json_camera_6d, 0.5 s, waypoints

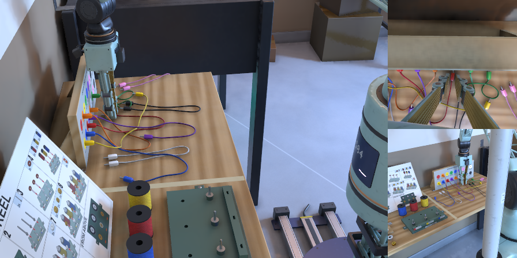R -263 -62 1434, 2 83 56, 1 -56 83, 19. Base. Camera 766, -2 -83 -56
{"arm": {"position": [-0.263, -0.062, 1.434], "rotation": [-1.000, 0.008, 0.023, 0.014, -0.556, 0.831], "gripper": 0.019}, "base": [0.000, 0.000, 0.000]}

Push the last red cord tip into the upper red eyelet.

{"arm": {"position": [-0.264, -0.073, 1.426], "rotation": [-1.000, 0.002, 0.028, 0.022, -0.554, 0.832], "gripper": 0.000}, "base": [0.000, 0.000, 0.000]}
